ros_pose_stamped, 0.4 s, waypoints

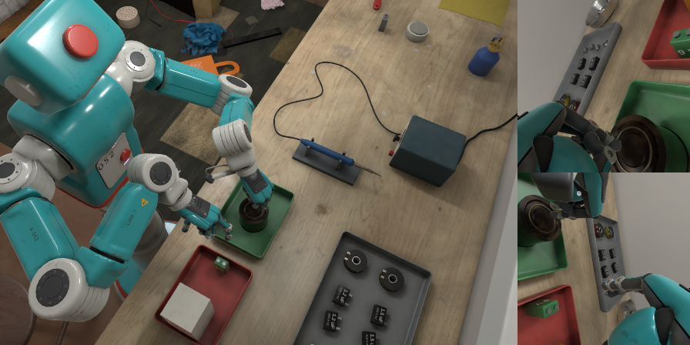R 337 -51 1028, 11 -28 -95, 93 36 0, 63, tips 10 -8 81, 16 69 82, 4 70 83, -6 26 43, -14 26 39. L 376 65 962, 0 0 -100, -93 36 0, 0, tips 14 -29 53, 12 -31 82, 4 -29 49, -6 -26 44, -15 -26 39. Camera 524 -242 1704, -21 44 -87, 88 47 3
right_pose: {position: {x: 0.3371, y: -0.0511, z: 1.0281}, orientation: {x: 0.559, y: 0.815, z: -0.087, w: 0.128}}
right_gripper: {position: 0.0634}
right_thumb: {thumb_x: 0.0098, thumb_y: -0.0075, thumb_z: 0.0813}
right_index: {index_x: 0.0159, index_y: 0.0693, index_z: 0.0822}
right_middle: {middle_x: 0.0040, middle_y: 0.0700, middle_z: 0.0827}
right_ring: {ring_x: -0.0061, ring_y: 0.0261, ring_z: 0.0434}
right_little: {little_x: -0.0142, little_y: 0.0257, little_z: 0.0392}
left_pose: {position: {x: 0.3761, y: 0.0647, z: 0.9620}, orientation: {x: 0.566, y: -0.824, z: 0.001, w: 0.002}}
left_gripper: {position: 0.0000}
left_thumb: {thumb_x: 0.0138, thumb_y: -0.0293, thumb_z: 0.0529}
left_index: {index_x: 0.0116, index_y: -0.0311, index_z: 0.0820}
left_middle: {middle_x: 0.0039, middle_y: -0.0290, middle_z: 0.0491}
left_ring: {ring_x: -0.0064, ring_y: -0.0264, ring_z: 0.0436}
left_little: {little_x: -0.0149, little_y: -0.0256, little_z: 0.0394}

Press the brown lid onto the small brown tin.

right_pose: {position: {x: 0.3370, y: -0.0508, z: 1.0285}, orientation: {x: 0.559, y: 0.814, z: -0.086, w: 0.133}}
right_thumb: {thumb_x: 0.0099, thumb_y: -0.0069, thumb_z: 0.0812}
right_index: {index_x: 0.0160, index_y: 0.0694, index_z: 0.0824}
right_middle: {middle_x: 0.0040, middle_y: 0.0703, middle_z: 0.0826}
right_ring: {ring_x: -0.0061, ring_y: 0.0261, ring_z: 0.0435}
right_little: {little_x: -0.0137, little_y: 0.0258, little_z: 0.0374}
left_pose: {position: {x: 0.3762, y: 0.0647, z: 0.9619}, orientation: {x: 0.566, y: -0.824, z: 0.001, w: 0.002}}
left_gripper: {position: 0.0355}
left_thumb: {thumb_x: 0.0095, thumb_y: 0.0044, thumb_z: 0.0797}
left_index: {index_x: 0.0097, index_y: -0.0685, index_z: 0.0803}
left_middle: {middle_x: 0.0041, middle_y: -0.0285, middle_z: 0.0496}
left_ring: {ring_x: -0.0063, ring_y: -0.0263, ring_z: 0.0441}
left_little: {little_x: -0.0148, little_y: -0.0256, little_z: 0.0393}
